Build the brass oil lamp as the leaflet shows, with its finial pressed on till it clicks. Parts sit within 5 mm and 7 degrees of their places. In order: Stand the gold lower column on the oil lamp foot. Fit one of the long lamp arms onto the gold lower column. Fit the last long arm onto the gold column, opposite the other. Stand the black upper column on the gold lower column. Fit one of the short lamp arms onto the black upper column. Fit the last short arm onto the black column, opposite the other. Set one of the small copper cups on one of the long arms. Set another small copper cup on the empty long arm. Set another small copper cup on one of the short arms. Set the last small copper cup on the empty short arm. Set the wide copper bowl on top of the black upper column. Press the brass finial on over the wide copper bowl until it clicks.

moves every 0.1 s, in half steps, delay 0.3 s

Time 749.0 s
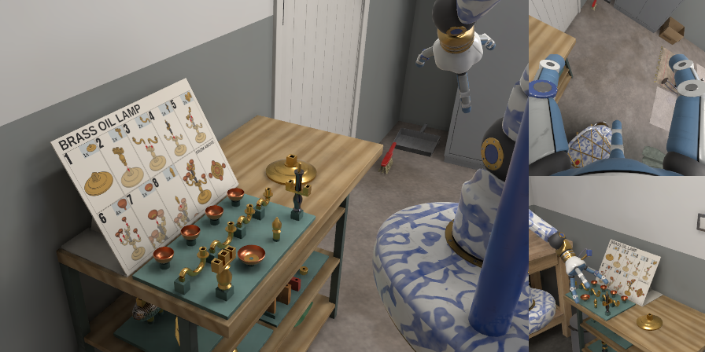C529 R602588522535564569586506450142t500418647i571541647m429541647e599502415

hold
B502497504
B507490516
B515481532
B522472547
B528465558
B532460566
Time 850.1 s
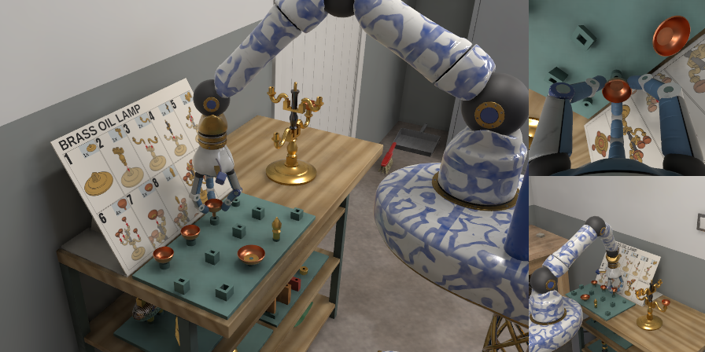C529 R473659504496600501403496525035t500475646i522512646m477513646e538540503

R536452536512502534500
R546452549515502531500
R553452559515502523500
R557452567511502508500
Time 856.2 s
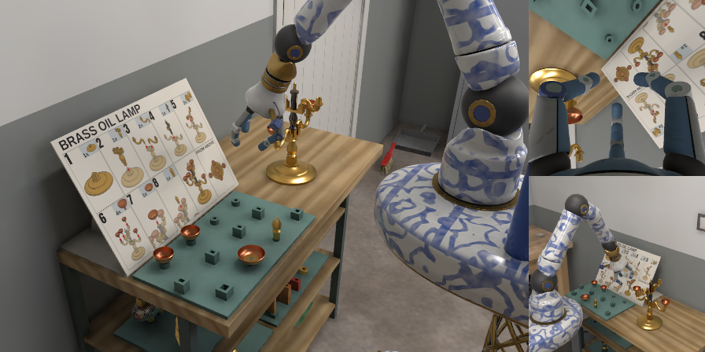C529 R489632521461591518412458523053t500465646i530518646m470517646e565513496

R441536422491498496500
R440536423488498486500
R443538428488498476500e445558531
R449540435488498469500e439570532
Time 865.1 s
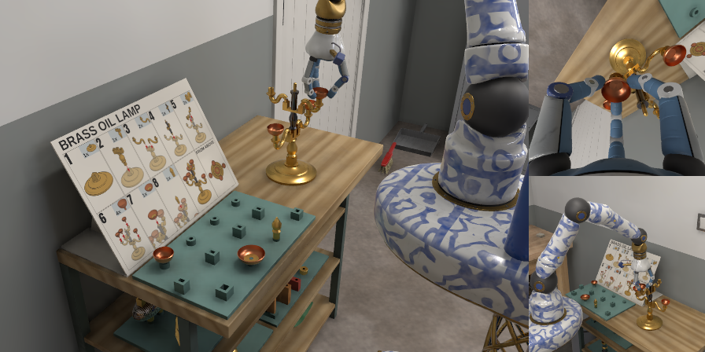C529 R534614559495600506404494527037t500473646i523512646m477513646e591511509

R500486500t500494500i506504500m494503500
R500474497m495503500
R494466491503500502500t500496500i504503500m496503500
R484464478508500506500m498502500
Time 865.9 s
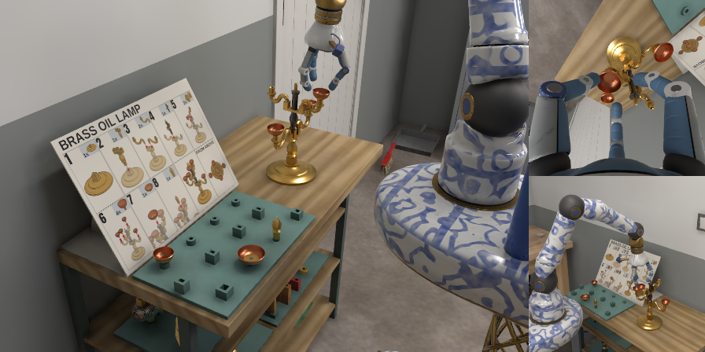C529 R528606553490599513404487526053t500465647i530517646m470517646e591507501

R434532421507498520500
R434536421505498521500
R433538423502498521500
R434538424500496520500
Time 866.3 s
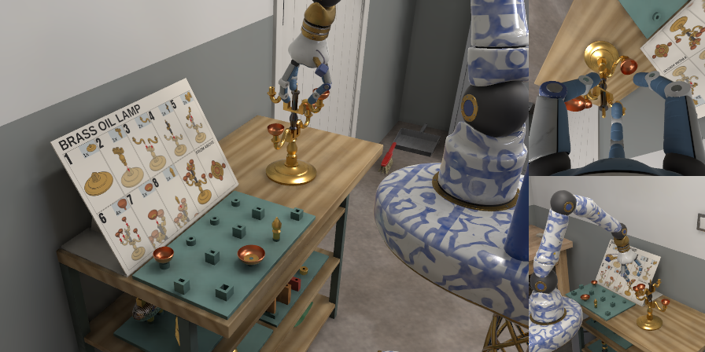C529 R516611538478596519407474525053t500465647i530517646m470517646e588505493

R434540424497496515500
R431540425493496510500
R433540426491498508500
R433538426491498508500e440522501
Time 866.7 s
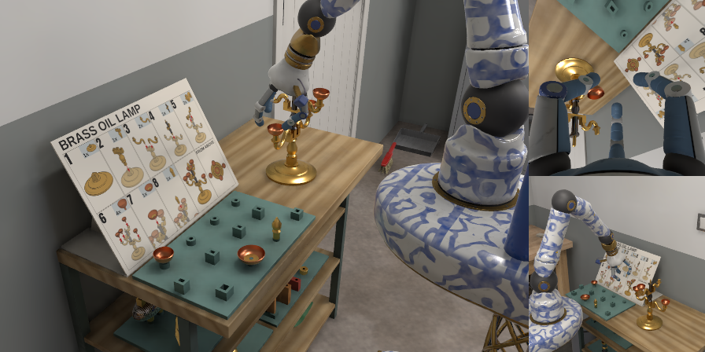C529 R501619522465592519411462523053t500465647i530517646m470517646e581506492

R434536424492496507500
R433538426492496507500
R433538426492498504500
R433538426491498498500
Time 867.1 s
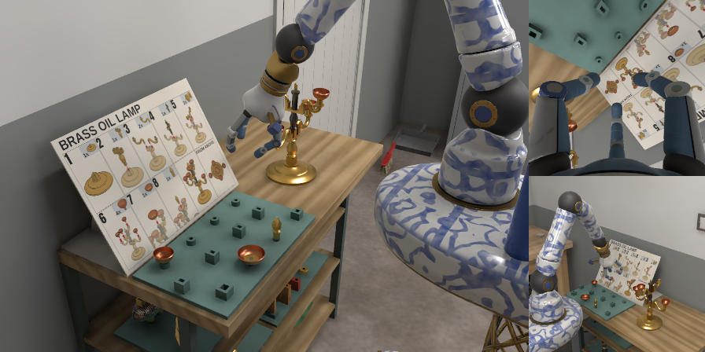C529 R487628505461591513412459524053t500465647i530517646m470517646e567511492

R432538427490498493500
R432538427491498486500
R432540427491498478500
R432542427493498472500
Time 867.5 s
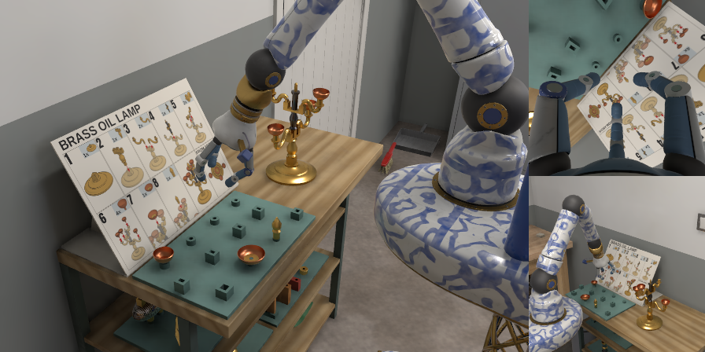C529 R472636489462592506411461525053t500465647i530517646m470517646e552519489

R435548430495498469500
R440554436495500469500
R454554451496500472500
R467550468498500479500
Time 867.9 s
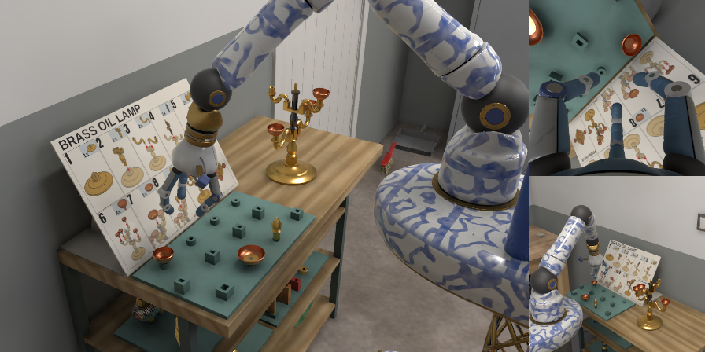C529 R458646473481598501405482525053t500465647i530517646m470517646e534537488

R480538483501500486500
R493524492500500490500
R500510500
hold
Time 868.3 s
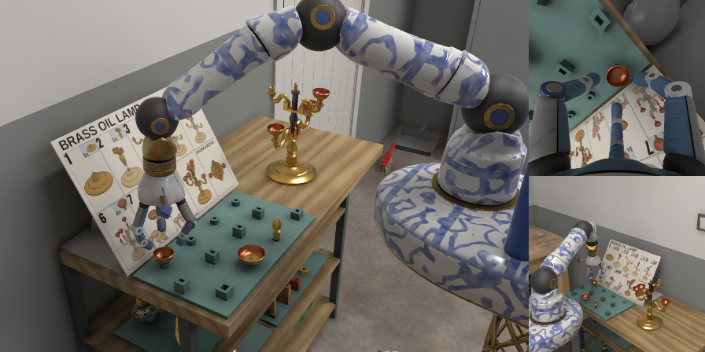C529 R451658464500600500403500525053t500465647i530517646m470517646e523557482

hold
hold
hold
hold
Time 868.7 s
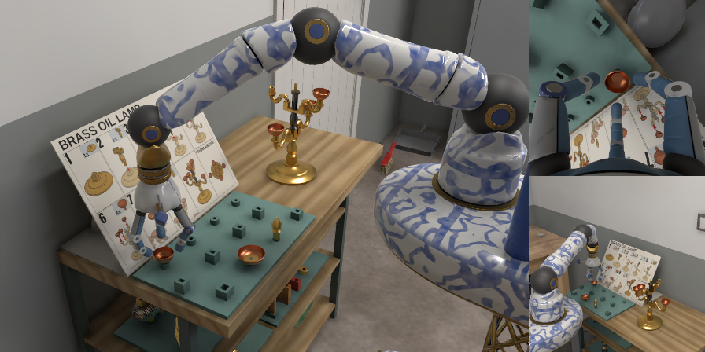C529 R452658464501600500403501525053t500465647i530517646m470517646e522559482

R497498500
hold
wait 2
R500506500t500501500i499500500m501499500
R503514500t500505499i494497499m506497499
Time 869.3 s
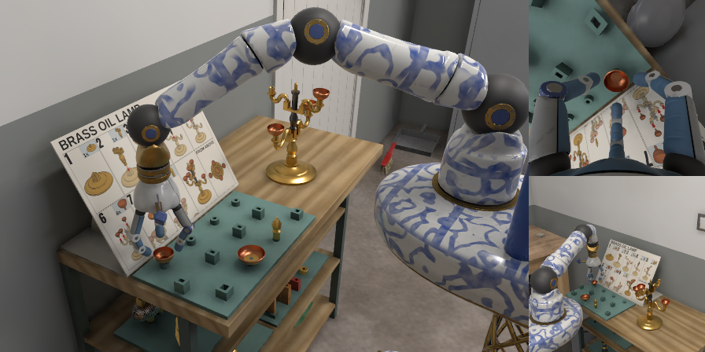C529 R451658464501600500403501525053t500465647i530517646m470517646e522560482

R503522500t500501500i499500500m501499500
R503526500502500501500t500505499i494497499m506497499
R500522500t500499501i501501501m499501501
R500514500
Re500506507
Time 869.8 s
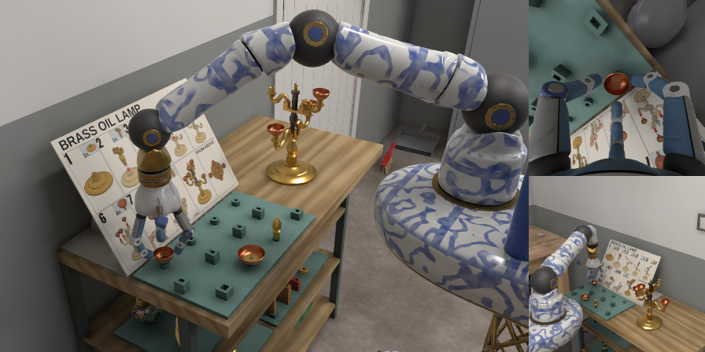C529 R452662464501600500403501525047t500468646i527516646m473516646e521562482

R502502501t500499500
Ri501500500m499500500
R500500500
Rt500504500i498498500m503498500
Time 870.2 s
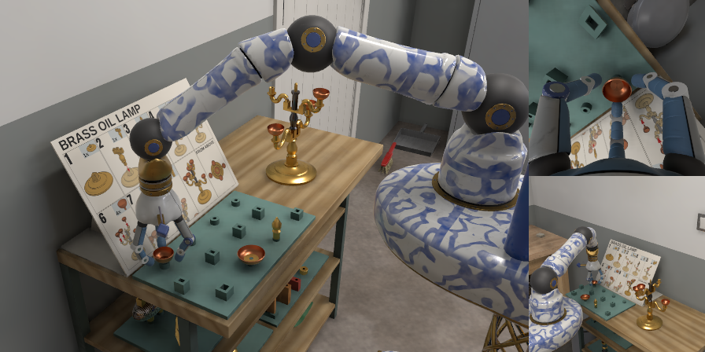C529 R452664465501600500403500525048t500467647i527516647m472516647e521563482

Rt500509500i492496500m508495500
Rt500505500i497498500m503498500
Rt500505498i493496498m506496498
Rt500508497i489494496m511494496
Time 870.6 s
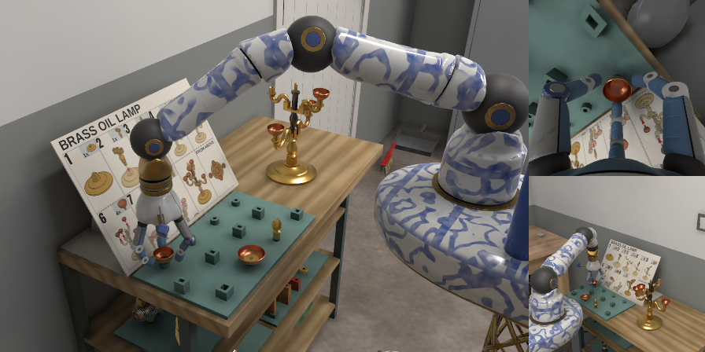C529 R452665464501600500403501525039t500473647i524514647m476514647e521563482

Rt500511496i486492494m515492494
R500498500
R500488500m513492494
R502474501499500502500
R505456506498500509500
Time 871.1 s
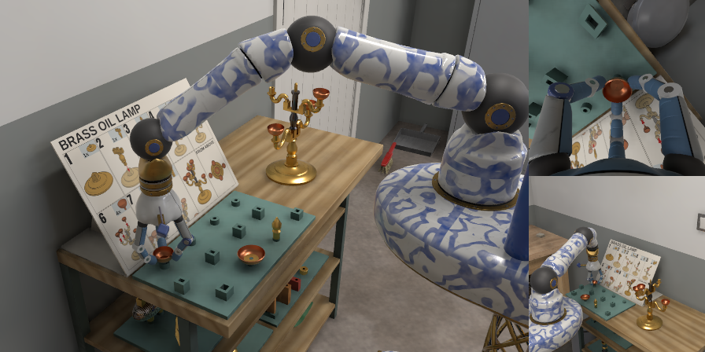C529 R452665464501600500403501525035t500475646i522513646m478513646e521563482

R510440517500500517500
R522432541501500526500
R534432565502500531500
R543436576503500532500
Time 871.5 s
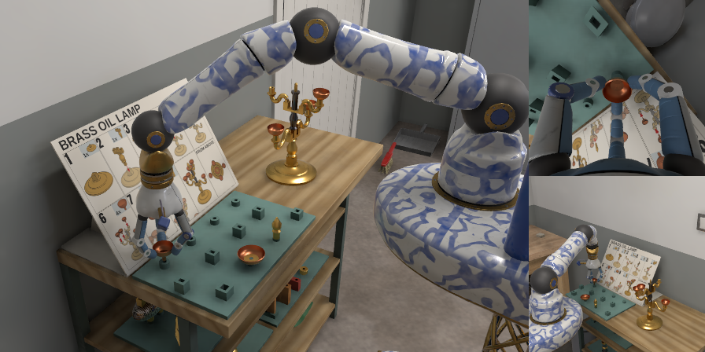C529 R452658465496600500403496525034t500475646i522512646m478513646e525553485

R545444580506500532500
R547452584510502527500
R546454586511502523500
R546456586511502518500
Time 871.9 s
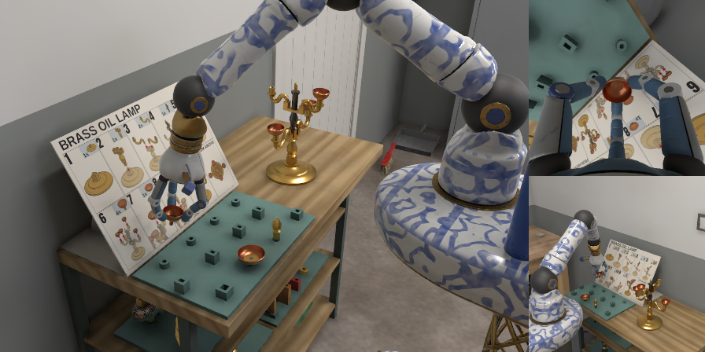C529 R458644479473596502407473525034t500475646i522512646m478513646e541531492

R546458586511502513500
R543458586511502506500
R542456588511502498500
R542456588509502494500
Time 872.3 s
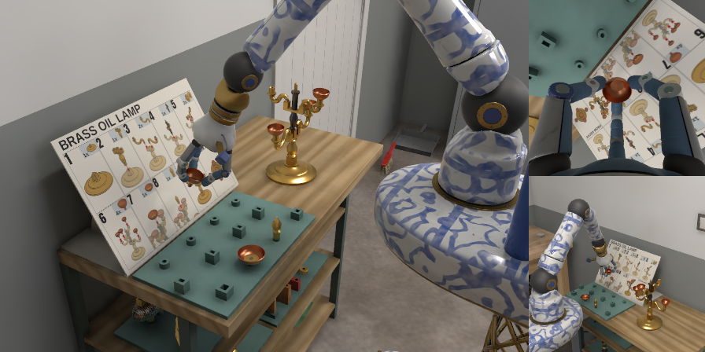C529 R468634498457590510413456523034t500475646i522512646m478513646e554519492

R545458588509504494500e554486538
R545458588508504496500e552486531
R543456586506502495500e549488524
R540456587506502489500m512491494e543494526
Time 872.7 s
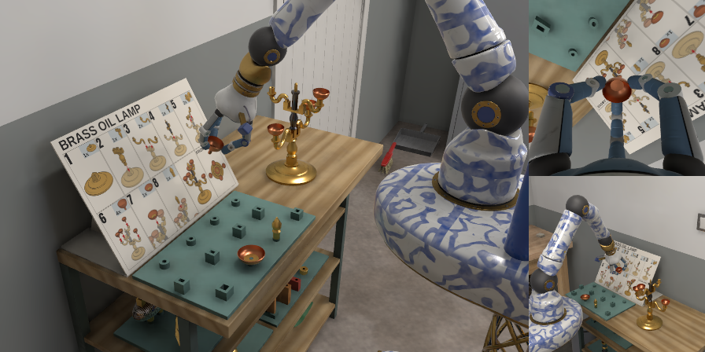C529 R478623520458589517413455521034t500475646i522512646m478513646e566514499

R541456590503502485500
R541456590499502482500
R541456590495502476500
R541458590490502473500
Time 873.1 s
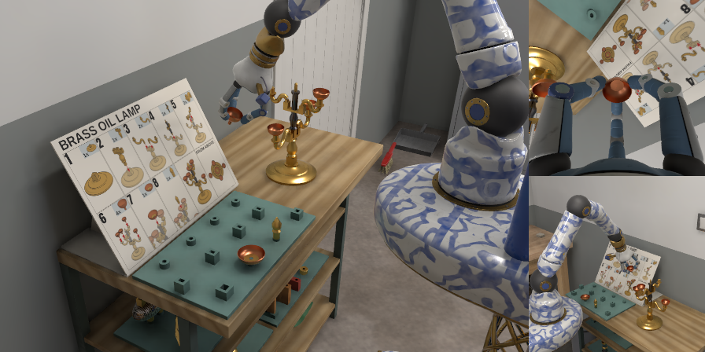C529 R487614539464591521411460521034t500475646i522512646m478512646e575513505

R541462590486502472500
R541468590483502473500
R539478588483502473500
R531496573484502478500
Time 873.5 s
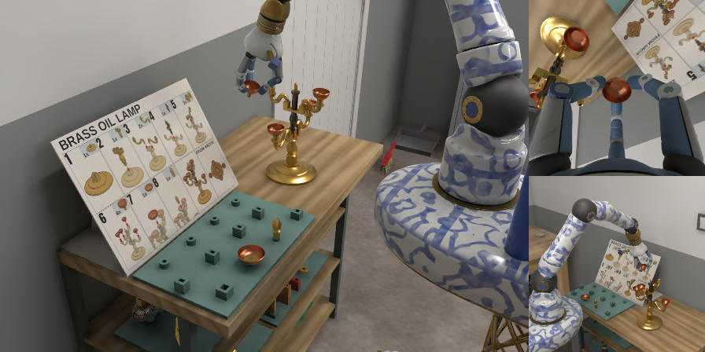C529 R495606556480596516406476523034t500475646i522512646m478512646e577518515

R522514554486500482500
R512522531489500487500
R503522512496500492500
R502512501498500496500
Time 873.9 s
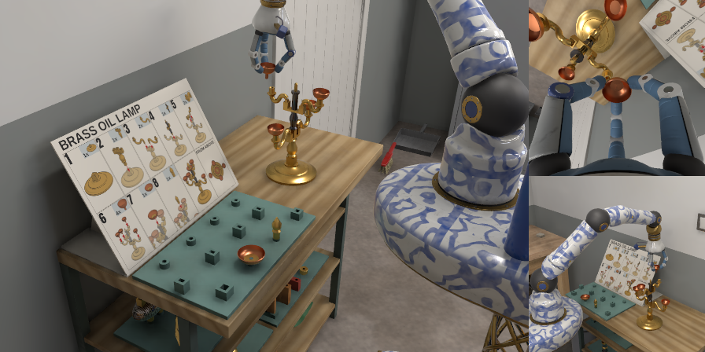C529 R504603574498600502403498526034t500475646i522512646m478512646e571529526

hold
R500500500
hold
R500500500502500501500
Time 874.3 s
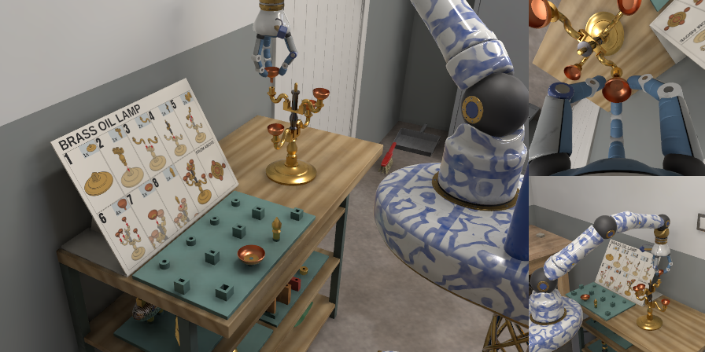C529 R505606575502600499403502525034t500475646i522512646m478512646e569533528

R500502500502502501500
R500506500503502502500
R500508500503502502500
R502508501
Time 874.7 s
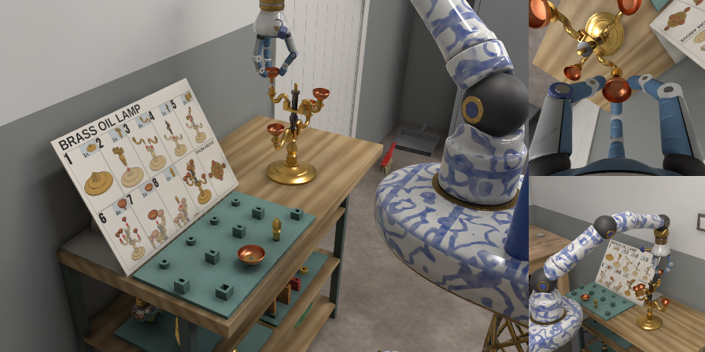C529 R505606575502600500403502526034t500475646i522512646m478512646e569533528

R502506501502500501500
R500508500
R501508498
R500510500
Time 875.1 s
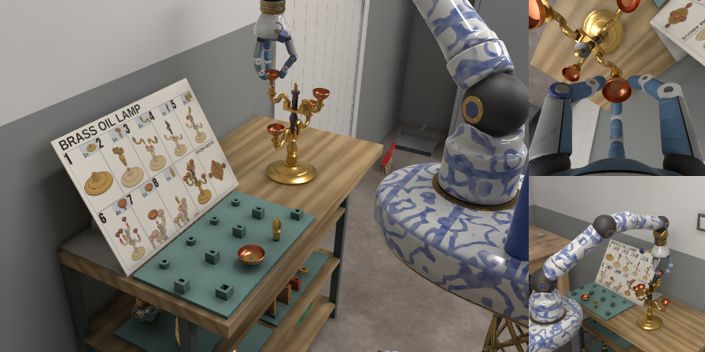C529 R505608576500600502404500527034t500475646i522512646m478512646e570532528

R500510500
R500510500
R502510501
R502508501e505504506
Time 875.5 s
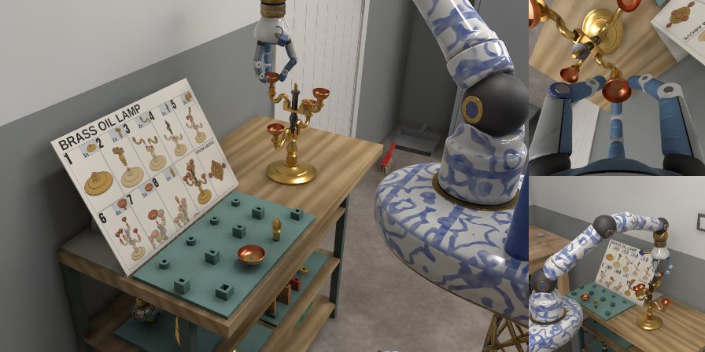C529 R505611575500600502404500527034t500475646i522512646m478512646e570532528

R500506500
R500506500500502500500
R500506500
R501506498
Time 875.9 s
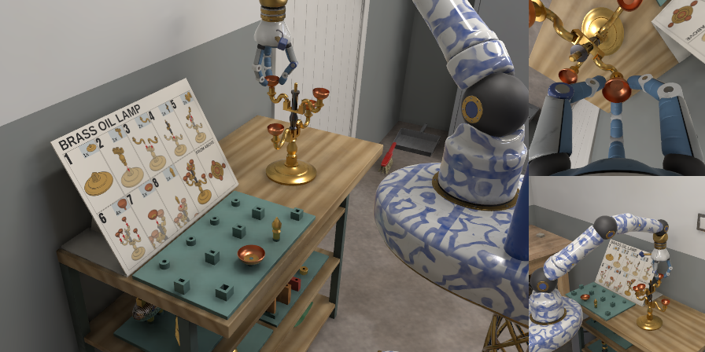C529 R505612576500600502404500527034t500475646i522512646m478512646e570533529

hold
hold
hold
hold
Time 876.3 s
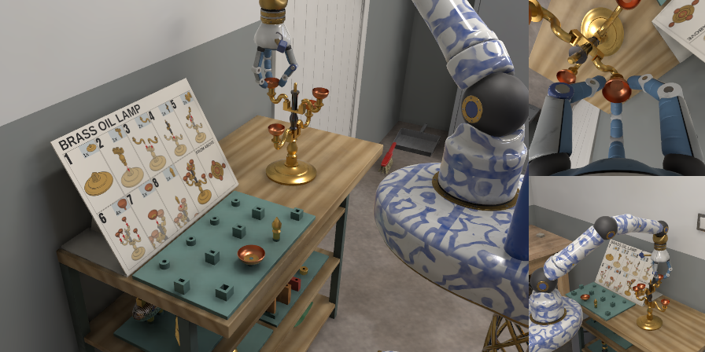C529 R505613575500600502404500528034t500475646i522512646m478512646e570533529

Ri489493496m512492495
Rt500505498i495497498m506496498
Rt500499500i499500500m500500501
R500502500i501500500m499500500
Rt500498500i501501500m499501500
Rt500498500i502501500m499501499
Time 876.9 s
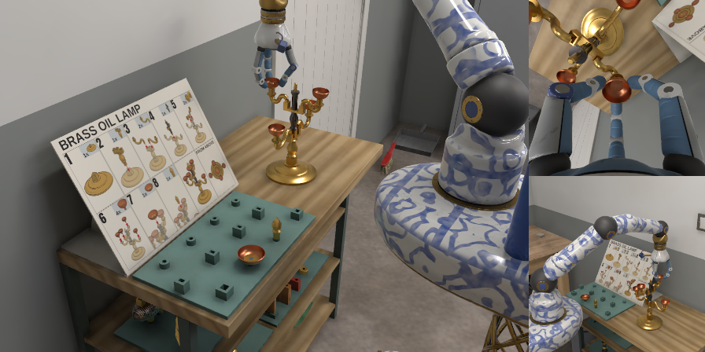C529 R505613575500600502404500528036t500474646i522513646m477513647e570533529

R500496500t500497500i503502500m497501499
R500486500t500491500i508505500m492505500
R500474497502500501500t500487500i512507500m488507500
R497466488506500505500t500489500i511506500
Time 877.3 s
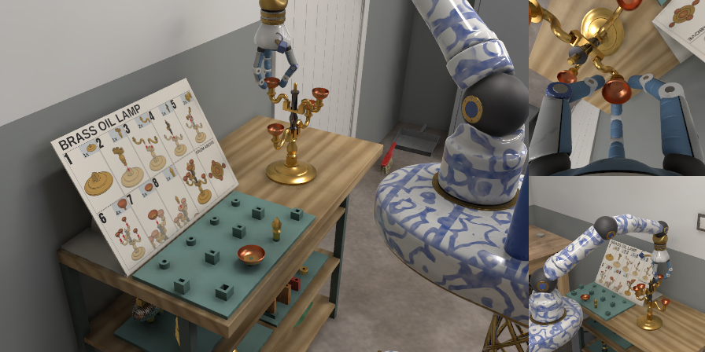C529 R505614575500600502404500528039t500472646i523514646m476514646e570533529

R489464474512500511500m494504500
R477478451516500519500
R467498426518498523500
R462518413518498526500
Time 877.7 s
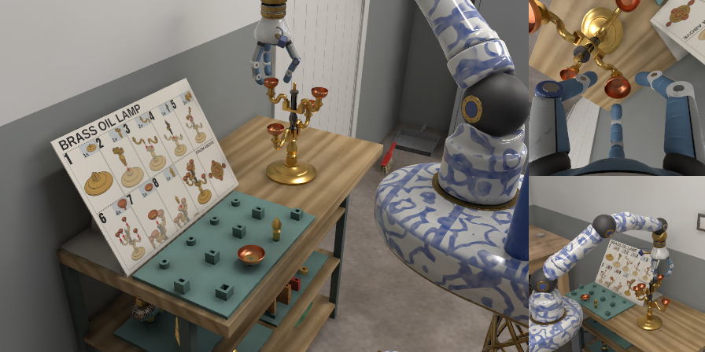C529 R504607573496600507404494528066t500458646i535520646m464520646e573527525

R462530407516498529500
R463538406513498529500
R464542404510498527500
R467544403503498522500
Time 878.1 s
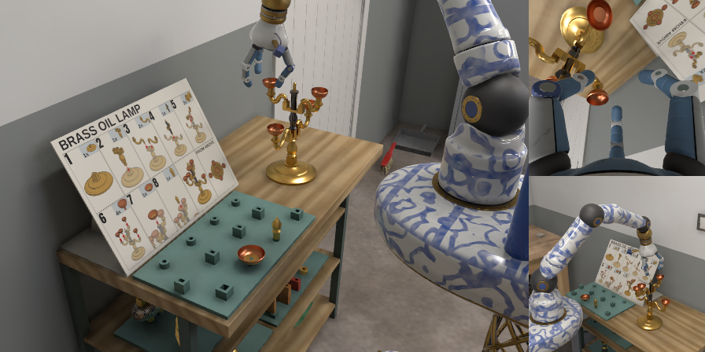C529 R496610556477595520407473524068t500458646i537521646m464521646e577516512

R471544404498496516500
R477544406494496508500
R482544403490496503500e469504477
R488544402489498502500e469504477
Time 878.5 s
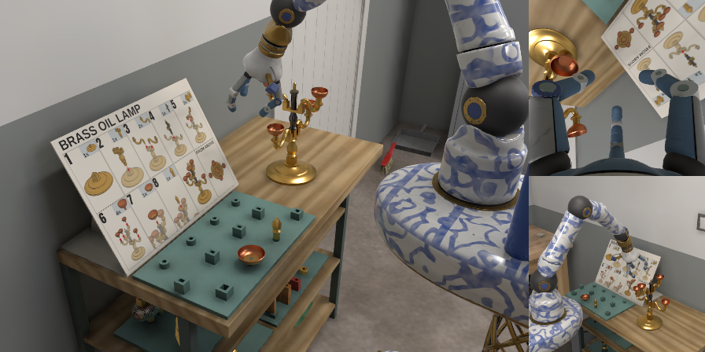C529 R488619535462590523412457522068t500458646i537521646m464521646e573512502

R495544402490498500500
R502546402488496499500
R507544403488496496500
R511544404488498489500
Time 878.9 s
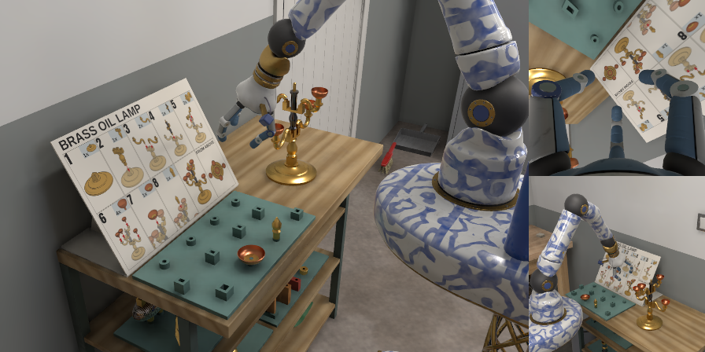C529 R486628517460590517413457523068t500458646i537521646m464521646e566513495

R514544403489498482500
R517546406488498476500
R519548407489498472500
R518552411490500470500
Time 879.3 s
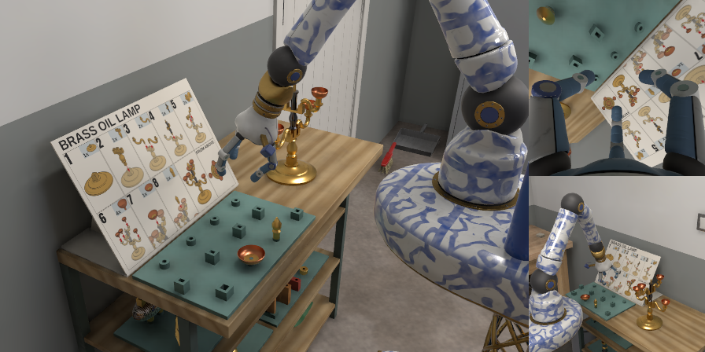C529 R488639493467594508409466525068t500458646i537521646m464521646e559515489

R518556419493500470500
R516558437495498474500
R512554457497498478500
R504540478499500484500
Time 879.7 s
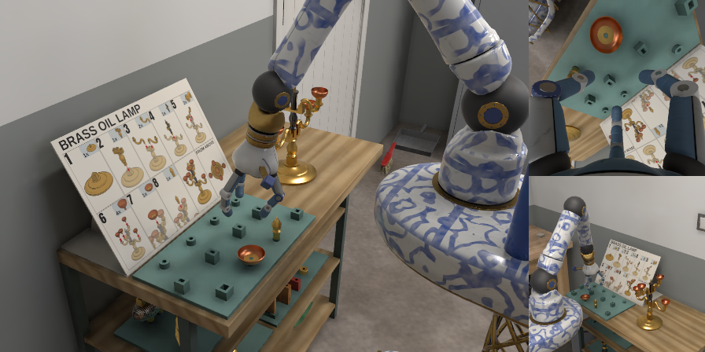C529 R493650474488599501404488526068t500458646i537521646m464521646e548522488

R502526491499500492500
R501512498
hold
R500500500500500500500
